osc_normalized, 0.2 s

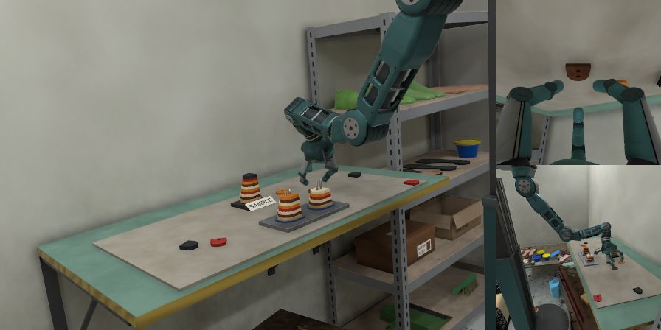R 588 -165 61, 46 -23 -86, 78 58 26, 55, tips 0 -36 152, 31 18 153, -31 18 153. Base. Camera -428 905 409, 77 -61 -20, -64 -76 -11

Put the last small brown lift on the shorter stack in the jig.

[-0.001, -0.001, -0.004, 0.006, 0.009, 0.007, 0.26, 0.000, 0.000, 0.000, 0.000, 0.000, 0.000, 0.000, 0.000, 0.000, 0.000, 0.000, 0.000]
